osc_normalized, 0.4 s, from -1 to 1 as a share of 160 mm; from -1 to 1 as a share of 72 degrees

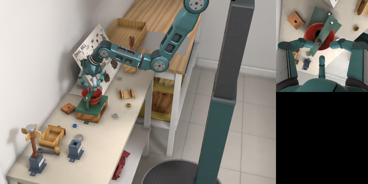R 529 82 171, -1 0 -100, -100 0 1, 48, tips 0 -33 139, 28 16 137, -28 16 137. Base. Camera -31 1494 1229, 18 -79 -58, -97 -25 4

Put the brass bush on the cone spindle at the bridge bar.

[0.000, 0.000, 0.003, 0.000, 0.000, 0.000, 0.10, 0.000, -0.086, 0.058, 0.082, 0.044, 0.065, -0.079, 0.042, 0.066, 0.000, 0.000, 0.000]
